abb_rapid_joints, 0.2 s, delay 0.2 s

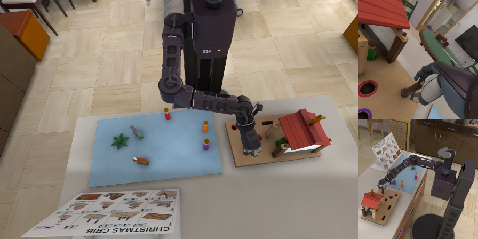R joints 85 12 -92 87 52 -67 66, 563 91 827, 1 3 -100, 96 29 2, 28, tips 12 19 104, 20 60 105, 5 60 105, -8 34 51, -18 33 48. Torso joints 536. Base. Camera 831 -161 1597, -48 -3 -87, 7 99 -7
MoveAbsJ [85.0,12.3,-91.8,87.1,51.8,-67.1,66.3], vmax, fine, tool0;
g_MoveTo 28.1;
Set_thumb [12.1,19.1,103.9];
Set_index [20.2,59.6,104.7];
Set_middle [4.7,59.9,104.9];
Set_ring [-8.1,34.2,51.1];
Set_little [-18.0,32.8,48.1];
Set_torso [536.5];
Set_base [0.0,0.0,0.0];

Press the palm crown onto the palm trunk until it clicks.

MoveAbsJ [91.0,17.9,-90.7,93.6,57.8,-69.6,65.4], vmax, fine, tool0;
g_MoveTo 28.8;
Set_thumb [12.3,17.9,104.0];
Set_index [20.2,59.6,105.7];
Set_middle [5.7,59.9,104.9];
Set_ring [-8.0,33.1,54.5];
Set_little [-18.0,32.8,50.1];
Set_torso [539.3];
Set_base [0.0,0.2,0.0];
